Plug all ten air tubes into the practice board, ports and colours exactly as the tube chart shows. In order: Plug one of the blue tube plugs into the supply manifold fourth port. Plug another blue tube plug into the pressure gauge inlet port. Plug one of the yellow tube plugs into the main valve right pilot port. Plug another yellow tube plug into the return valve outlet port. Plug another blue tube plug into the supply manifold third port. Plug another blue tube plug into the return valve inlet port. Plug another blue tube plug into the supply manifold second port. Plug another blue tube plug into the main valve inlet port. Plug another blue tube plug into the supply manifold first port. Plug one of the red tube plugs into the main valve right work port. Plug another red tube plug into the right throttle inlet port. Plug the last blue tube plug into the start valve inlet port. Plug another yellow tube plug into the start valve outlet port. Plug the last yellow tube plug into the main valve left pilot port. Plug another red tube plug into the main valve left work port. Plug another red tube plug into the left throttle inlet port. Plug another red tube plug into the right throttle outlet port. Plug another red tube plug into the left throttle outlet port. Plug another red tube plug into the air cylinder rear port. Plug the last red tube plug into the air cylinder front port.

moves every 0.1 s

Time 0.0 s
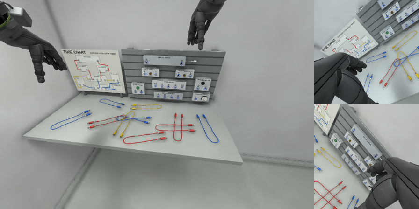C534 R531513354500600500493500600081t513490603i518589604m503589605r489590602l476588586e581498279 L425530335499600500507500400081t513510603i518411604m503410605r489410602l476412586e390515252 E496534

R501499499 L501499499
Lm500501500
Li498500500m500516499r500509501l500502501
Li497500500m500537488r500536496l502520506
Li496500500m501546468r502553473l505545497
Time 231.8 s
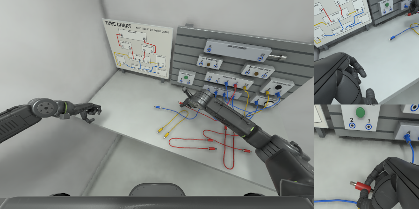C551 R538632356443581514561530573002t515528590i515548592m505538553r492535547l482535542e600598278 L430622327534593485460500408014t514479590i514441591m505463562r492466556l482467551e375565246 E500552

R525434481500523526500t501510495i502490494e539474480
R531438480499523527500t501511494i502489493e541471476
R538442480498522528500t501513494i502488493e540471470
R543446481497521528500t501514493i502486492e539470464
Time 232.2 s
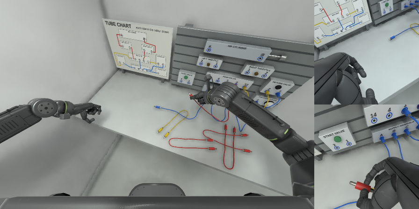C551 R548611351427562531566549557002t515528590i517548592m505538553r491536547l481535542e612589270 L430622327534593485460500408014t514479590i514441591m505463562r492466556l482467551e375565246 E500552

R547450483497521528500t501515492i501486491
R550454485496521528500
R553459488495521528500i502486490
R556463490494520528500
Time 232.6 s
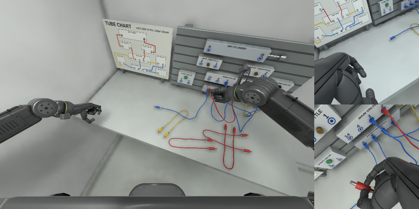C551 R564597348421540546558571539002t515528591i516548592m505538553r491536547l481535542e624578257 L430622327534593486460500408014t514479590i514441591m505463562r492466556l482467551e375565246 E500552

R557469494493520528500
R557473497493519528500
R557479502492519528500
R556484507492519528500
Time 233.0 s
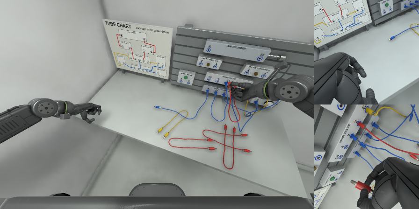C551 R582588348423520561539590521002t515528590i516548592m505538553r491536547l481535542e631560246 L430622327534593486460500408014t514479590i514441591m505463562r492466556l482467551e375565246 E500552

R554490514492519528500
R552494519491518527500e499507503
R546501522491516525500e496535508
R538506523492513522500e492547516
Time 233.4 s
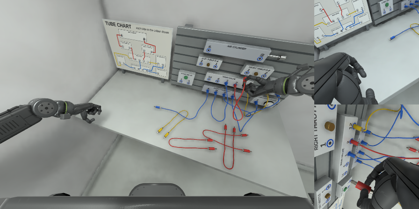C551 R599586354433505574514599506002t515528590i515548592m505538553r491536547l481535542e631557245 L430622327534593486460500408014t514479590i514441591m505463562r492466556l482467551e375565246 E500552

R530511526493510517500e488548524
R525514528495507512500
R520516531
R516517531
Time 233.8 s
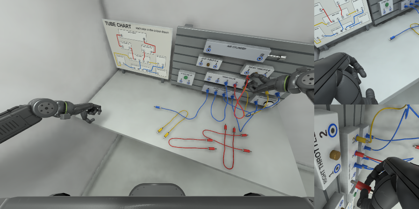C551 R608591364438500578500600500002t515528590i515548592m505538553r491536547l481535542e627572253 L430622327534593486460500408014t514479590i514441591m505463562r492466556l482467551e375565246 E500552

R510513523
R504508513
hold
Rt502513493i503488492
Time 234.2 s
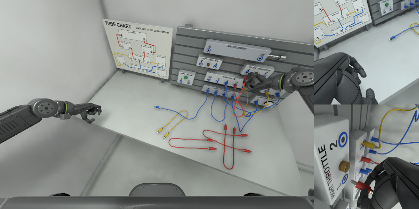C551 R610594369438500579500600500002t515528590i515548592m505538553r491536547l481535542e624576260 L430622327534593486460500408014t514479590i514441591m505463562r492466556l482467551e375565246 E500552

R500499499t501508496i501492495
Rt501506497i501494497
hold
Ri501493496
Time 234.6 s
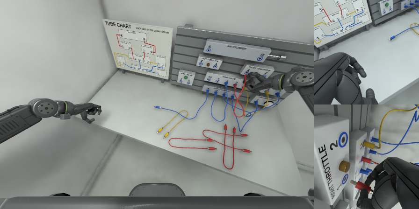C551 R610594369438501579500600500002t515528590i515548592m505538553r491536547l481535542e624576260 L430622327534593485460500408014t514479590i514441591m505463562r492466556l482467551e375565246 E500552

hold
hold
R501498501
R502497503
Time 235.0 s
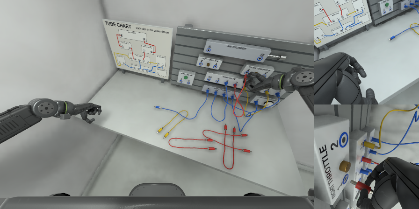C551 R610593369438501579500600500002t515528590i515548592m505538553r491536547l481535542e624576260 L430622327534593486460500408014t514479590i514441591m505463562r492466556l482467551e375565246 E500552

R502497504
R502498503
hold
R501499500
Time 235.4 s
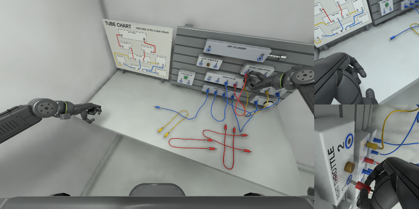C551 R611593370438501579500600500002t515528590i515548592m505538553r491536547l481535542e623577262 L430622327534593486460500408014t514479590i514441591m505463562r492466556l482467551e375565246 E500552

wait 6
R500499498
hold
hold
hold
R499500499
R499500500
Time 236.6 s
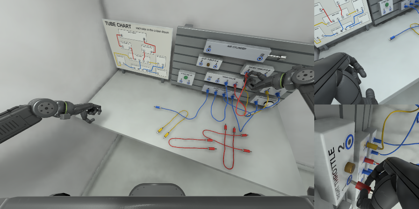C551 R611593370438501579500600500002t515528590i515548592m505538553r491536547l481535542e623577262 L430622327534593486460500408014t514479590i514441591m505463562r492466556l482467551e375565246 E500552

R500500502
R502500503
R502500503
R502499502
